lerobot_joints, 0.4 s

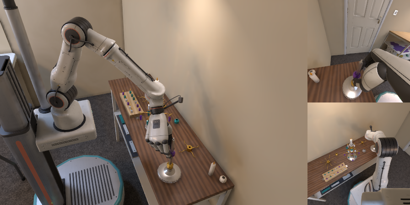R joints 28 17 116 -73 54 133, 498 -390 170, 32 -20 -92, -57 -82 -2, 14, tips 21 43 176, 21 92 178, 9 64 89, -15 61 79, -31 59 72. Torso joints 506. Base. Camera 170 -952 945, 30 74 -60, 93 -36 3
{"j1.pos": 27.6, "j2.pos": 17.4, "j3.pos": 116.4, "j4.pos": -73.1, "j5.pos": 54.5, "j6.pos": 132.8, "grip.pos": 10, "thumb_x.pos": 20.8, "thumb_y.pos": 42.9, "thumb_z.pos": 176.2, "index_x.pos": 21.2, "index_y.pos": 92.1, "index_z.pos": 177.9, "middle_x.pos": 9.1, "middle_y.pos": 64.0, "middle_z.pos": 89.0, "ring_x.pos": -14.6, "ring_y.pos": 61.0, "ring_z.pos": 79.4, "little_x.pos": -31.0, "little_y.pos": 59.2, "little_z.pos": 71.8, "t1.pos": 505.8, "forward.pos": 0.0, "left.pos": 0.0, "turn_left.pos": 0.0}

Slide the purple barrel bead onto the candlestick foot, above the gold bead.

{"j1.pos": 27.6, "j2.pos": 23.5, "j3.pos": 117.6, "j4.pos": -78.4, "j5.pos": 50.4, "j6.pos": 143.2, "grip.pos": 0, "thumb_x.pos": 21.6, "thumb_y.pos": 56.9, "thumb_z.pos": 172.3, "index_x.pos": 23.5, "index_y.pos": 78.6, "index_z.pos": 174.5, "middle_x.pos": 9.1, "middle_y.pos": 64.1, "middle_z.pos": 89.0, "ring_x.pos": -14.6, "ring_y.pos": 60.8, "ring_z.pos": 79.5, "little_x.pos": -30.2, "little_y.pos": 58.9, "little_z.pos": 72.2, "t1.pos": 505.9, "forward.pos": -0.1, "left.pos": 0.0, "turn_left.pos": 0.0}
